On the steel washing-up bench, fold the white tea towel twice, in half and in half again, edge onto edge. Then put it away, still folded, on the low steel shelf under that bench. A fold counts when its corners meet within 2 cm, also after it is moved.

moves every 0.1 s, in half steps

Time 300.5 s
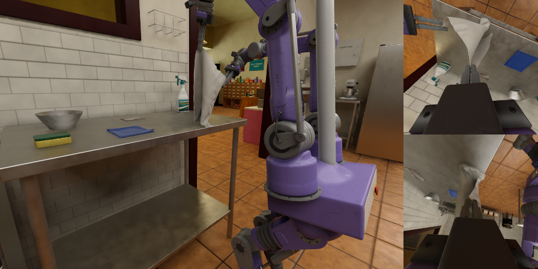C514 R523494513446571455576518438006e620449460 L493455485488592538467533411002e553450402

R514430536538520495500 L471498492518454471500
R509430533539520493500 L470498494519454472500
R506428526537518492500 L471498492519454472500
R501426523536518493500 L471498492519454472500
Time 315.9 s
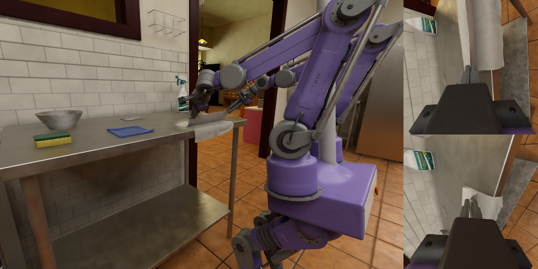C514 R534530519439566543547574452006e653453437 L486530470478562575547574452002e588451385

R470448533487500486500 L466446535487500486500
R462444537486500488500 L461444539486500485500
R458442544485500487500 L456444545486500485500
R453448550484500484500 L450448551484500484500
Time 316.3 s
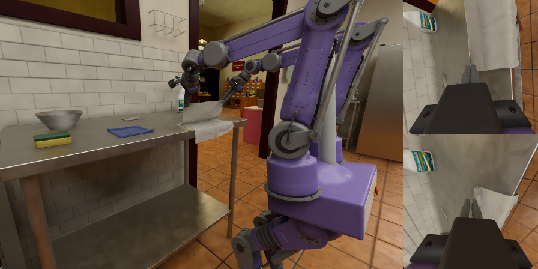C514 R525517528446577534554563444006e643450443 L477517479486572568555563444002e577449388

R449456552484500484500 L446454553484500484500
R446468553483500483500 L444468556484500484500
R445480554483500483500 L443482558483500483500
R444490556483500483500 L443490558483500483500
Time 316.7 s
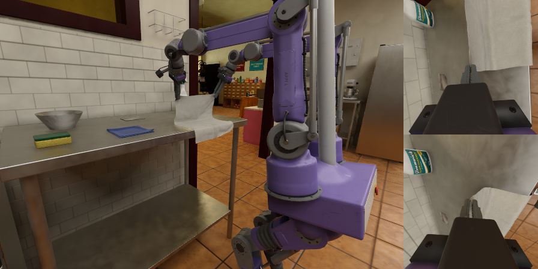C514 R514511540457587523562547437006e624449458 L465511491496582557562547437002e557449399

R445494554484500484500 L444494556483500483500
R449498552486500485500 L447498556486500485500
R453500550489500488500 L450500551489500488500
R456504545491500492500 L456504545491500492500
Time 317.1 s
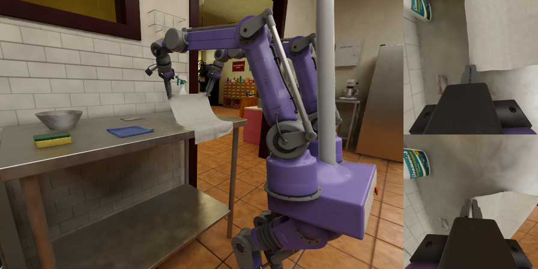C514 R503511551467593514566533433006e604455474 L453511503505587548566533433002e537456412

R461508539493500493500 L461508539493498493500
R465514537495500494500 L465514537495498494500
R466520535495500497500 L466522535495500494500
R469526530495500497500 L471526528
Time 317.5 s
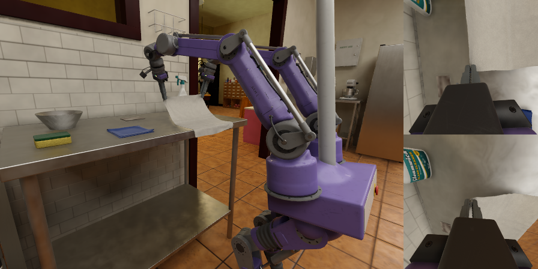C514 R495515559471595509568527432006e592464485 L445515511509589544568527431002e524466422

R476528525 L477526523498500499500
R487518515 L485518514498500499500
R495508507500500500500 L494508508
R499502502 L498502503
